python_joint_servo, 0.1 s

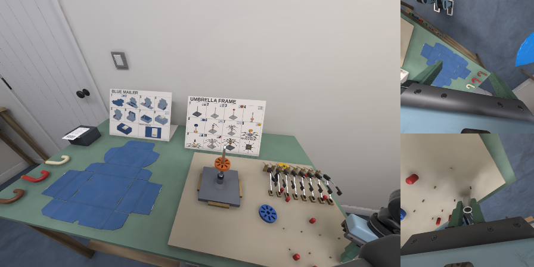R joints 127 119 -119 136 -93 88 71, 185 -435 870, -16 21 -96, -79 -62 0, 19. L joints 24 129 22 87 130 -108 12, 370 467 1291, 0 0 -100, 0 100 0, 110. Torso joints 431. Base. Head -12 36. Camera 187 -18 1356, 79 -17 -59, -21 -98 0
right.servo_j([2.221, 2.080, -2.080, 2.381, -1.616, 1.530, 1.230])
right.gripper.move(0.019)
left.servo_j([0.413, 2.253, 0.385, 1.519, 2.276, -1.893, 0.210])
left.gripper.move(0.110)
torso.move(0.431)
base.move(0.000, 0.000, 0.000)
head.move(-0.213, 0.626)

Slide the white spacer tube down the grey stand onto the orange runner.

right.servo_j([2.221, 2.077, -2.056, 2.390, -1.598, 1.547, 1.237])
right.gripper.move(0.014)
